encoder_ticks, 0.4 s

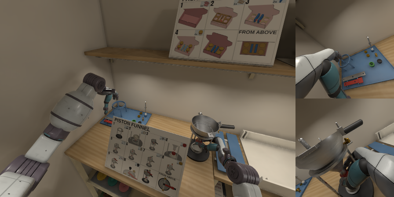R joints 5 11 11 118 31 -48 54, 643 -264 95, 56 68 -47, 77 -63 0, 28, tips 21 33 153, 30 82 155, 6 80 154. L joints 53 36 -21 97 34 -89 18, 780 331 227, 0 7 -100, -100 3 1, 119, tips 22 30 142, 30 -146 143, 5 -146 144. Torso joints 552. Base. Camera 140 9 695, 85 9 -52, 10 -99 0
2105,2175,2168,3389,2406,1504,2665,28,21,33,153,30,82,155,6,80,154,2646,2458,1807,3155,2429,1033,2250,119,22,30,142,30,-146,143,5,-146,144,552,0,0,2048

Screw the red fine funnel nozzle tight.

2148,2255,2179,3302,2692,1440,2447,13,22,45,151,29,73,153,6,77,153,2644,2457,1805,3151,2428,1035,2250,119,21,30,141,30,-146,143,5,-146,144,553,0,0,2048
